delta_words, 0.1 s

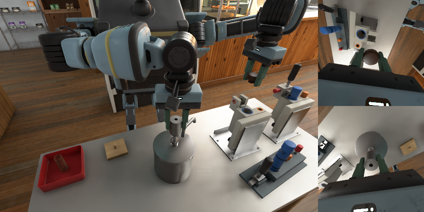R 48 324 346, 1 100 0, -100 1 0, 34. L 324 269 516, 0 100 0, -33 0 94, 40. Base. Camera 538, 0 60 80, 100 0 0

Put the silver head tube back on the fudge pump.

R down 16 close 9 L right 0 close 10
